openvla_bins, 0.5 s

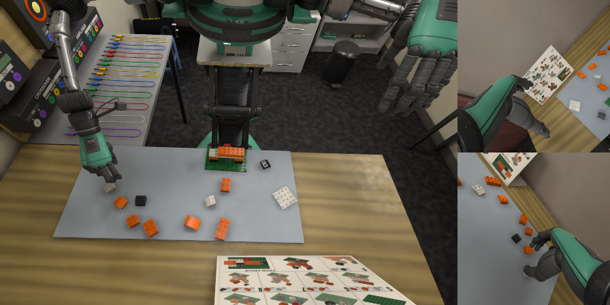R -358 52 678, -4 53 85, 33 81 -49, 42, tips 15 18 125, 24 75 126, 6 75 125, -10 40 66, -21 39 60. L 280 -124 384, -3 53 85, 28 -81 51, 96, tips 15 12 123, 21 -106 124, 4 -106 125, -13 -107 122, -28 -104 102. Base. Camera 739, 3 -53 -85

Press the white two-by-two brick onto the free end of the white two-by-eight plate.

95 144 135 131 92 69 114 128 128 128 128 128 128 128 128 128 128 128 128 128 128 128 128 128 128 128 128 128 255 128 128 128 128 128 128 128 128 128 128 128 128 128 128 128 128 128 128
